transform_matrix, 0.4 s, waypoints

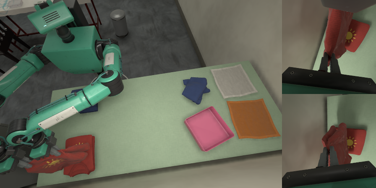R 760 -99 309, 35 11 -93, -89 -26 -37, 6. L 714 31 310, 36 11 -93, -89 -26 -37, 7. Base. Camera 721 471 947, -41 -4 -91, 4 100 -6
right matrix: 0.285 -0.891 0.354 0.760 -0.958 -0.265 0.106 -0.099 -0.001 -0.370 -0.929 0.309; gripper: 0.006
left matrix: 0.277 -0.892 0.357 0.714 -0.961 -0.256 0.105 0.031 -0.003 -0.372 -0.928 0.310; gripper: 0.007
base: 0.000 0.000 0.000

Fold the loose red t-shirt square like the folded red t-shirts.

right matrix: 0.286 -0.891 0.353 0.760 -0.958 -0.266 0.106 -0.099 0.000 -0.369 -0.929 0.309; gripper: 0.005
left matrix: 0.277 -0.892 0.356 0.714 -0.961 -0.257 0.105 0.031 -0.003 -0.371 -0.929 0.311; gripper: 0.005
